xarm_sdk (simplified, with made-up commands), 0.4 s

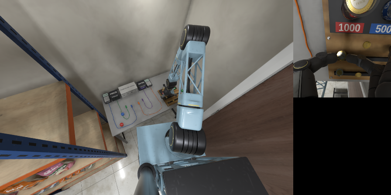R 582 -131 824, -1 0 -100, 30 -96 0, 19, tips 0 -23 158, 30 119 161, 0 19 160, -30 119 161. Base. Camera 8 193 1828, 52 -7 -85, -14 -99 0
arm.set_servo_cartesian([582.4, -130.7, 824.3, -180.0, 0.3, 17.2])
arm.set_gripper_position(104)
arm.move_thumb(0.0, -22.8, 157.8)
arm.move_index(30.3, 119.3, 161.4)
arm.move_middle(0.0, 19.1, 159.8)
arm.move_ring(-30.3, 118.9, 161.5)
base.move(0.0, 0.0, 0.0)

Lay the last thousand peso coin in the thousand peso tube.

arm.set_servo_cartesian([597.2, -127.6, 873.8, -179.9, -0.8, 17.7])
arm.set_gripper_position(20)
arm.move_thumb(0.0, -20.5, 156.8)
arm.move_index(30.3, 106.6, 169.8)
arm.move_middle(0.0, 16.1, 158.2)
arm.move_ring(-30.3, 109.7, 168.3)
base.move(0.1, 0.0, 0.0)
